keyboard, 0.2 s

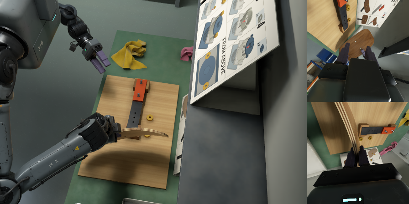R -91 1108 619, 27 88 38, -18 -34 92, 13. L -167 1117 955, 60 37 -70, 44 -89 -10, 50. Base. Camera 1349, 4 82 57, 100 -5 0

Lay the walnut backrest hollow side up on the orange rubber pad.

R> d2 r9 w12 k6 q8 l3 x13
